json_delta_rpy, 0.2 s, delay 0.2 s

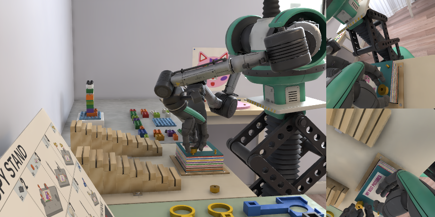R 364 156 94, 14 93 -35, 0 -35 -94, 14, tips 15 32 124, 21 61 125, 4 62 125, -13 62 121, -28 64 110. L 385 252 79, 0 0 -100, 85 53 1, 30, tips 16 -24 124, 24 -69 125, 5 -69 124, -10 -42 61, -21 -39 55. Base. Camera 664 1334 391, -17 -97 -17, -99 17 1

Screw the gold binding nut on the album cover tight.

{"right": {"grip": 0.19}, "left": {"position": {"x": -0.9, "y": -0.7, "z": -0.7}, "rotation": {"roll": -0.4, "pitch": -0.2, "yaw": 21.8}, "grip": 0.33, "ring": {"ring_x": 0.0, "ring_y": -0.1, "ring_z": 1.2}}}
